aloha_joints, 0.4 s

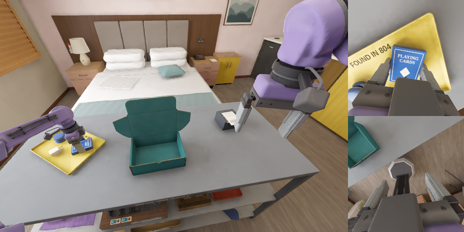R joints 154 38 63 100 96 124 -169, 396 -151 1195, 0 0 -100, 0 -100 0, 94. L joints 119 73 40 72 -50 -86 -33, 488 584 841, 0 0 -100, -78 -62 0, 72. Torso joints 696. Base. Camera 134 15 1422, 76 14 -64, 18 -98 0
[2.079, 1.267, 0.706, 1.251, -0.865, -1.506, -0.583, 0.77, 2.689, 0.664, 1.100, 1.745, 1.681, 2.162, -2.951, 1.00, 0.696, 0.000, 0.000, 0.000]

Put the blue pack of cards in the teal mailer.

[2.114, 1.279, 0.706, 1.265, -0.864, -1.545, -0.562, 0.73, 2.690, 0.665, 1.100, 1.746, 1.681, 2.162, -2.951, 1.00, 0.696, 0.000, 0.000, 0.000]
